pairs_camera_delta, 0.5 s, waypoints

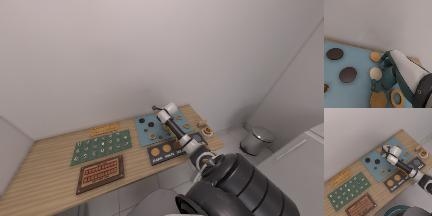R -7 83 862, -24 74 63, 0 -65 76, 39, tips 15 10 115, 15 83 116, 6 44 74, -10 40 66, -21 39 59. Base. Camera 661, 1 -76 -65

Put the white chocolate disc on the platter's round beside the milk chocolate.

position x=+1 y=+21 z=+14 grip=-8 thumb thumb_x=+0 thumb_y=+6 thumb_z=-3 index index_x=+0 index_y=-6 index_z=-3 middle middle_x=+0 middle_y=+0 middle_z=-2 ring ring_x=+0 ring_y=+1 ring_z=-2 little little_x=+0 little_y=+0 little_z=-1 | base forward=+0 left=+0 turn_left=+0.0
